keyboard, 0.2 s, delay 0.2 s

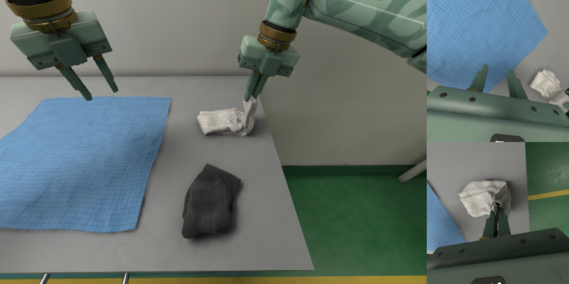R 92 245 372, -20 98 -1, 98 20 -1, 5. L -230 191 315, 0 99 14, 87 -7 49, 40. Base. Head 0 48. Camera 487, 0 74 67, 100 0 0

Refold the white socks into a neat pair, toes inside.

R> a15 f4 w1 l5 x5
